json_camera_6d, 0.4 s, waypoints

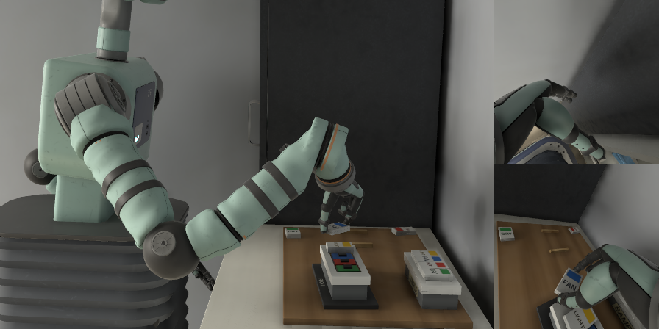R 158 107 1245, -19 87 45, 81 -12 57, 26, tips 13 12 105, 13 63 105, 5 38 53. L -105 287 1751, 59 63 -51, -34 -38 -86, 81, tips 13 10 103, 18 -89 104, 3 -89 105. Base. Camera 1301, 0 -98 -20
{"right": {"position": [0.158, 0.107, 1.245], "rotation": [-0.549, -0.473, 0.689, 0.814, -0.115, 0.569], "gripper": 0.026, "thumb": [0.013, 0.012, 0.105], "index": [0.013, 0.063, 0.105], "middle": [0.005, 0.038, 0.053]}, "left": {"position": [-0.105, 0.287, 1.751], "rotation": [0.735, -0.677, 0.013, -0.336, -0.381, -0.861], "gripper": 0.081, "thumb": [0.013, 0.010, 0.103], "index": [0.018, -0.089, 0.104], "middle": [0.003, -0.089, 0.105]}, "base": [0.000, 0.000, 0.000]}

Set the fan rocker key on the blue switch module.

{"right": {"position": [0.160, 0.115, 1.187], "rotation": [-0.141, -0.505, 0.852, 0.989, -0.024, 0.149], "gripper": 0.010, "thumb": [0.014, 0.025, 0.103], "index": [0.014, 0.050, 0.103], "middle": [0.005, 0.037, 0.053]}, "left": {"position": [-0.105, 0.287, 1.751], "rotation": [0.735, -0.678, 0.012, -0.337, -0.380, -0.862], "gripper": 0.081, "thumb": [0.013, 0.010, 0.103], "index": [0.018, -0.089, 0.104], "middle": [0.003, -0.089, 0.105]}, "base": [0.000, 0.000, 0.000]}
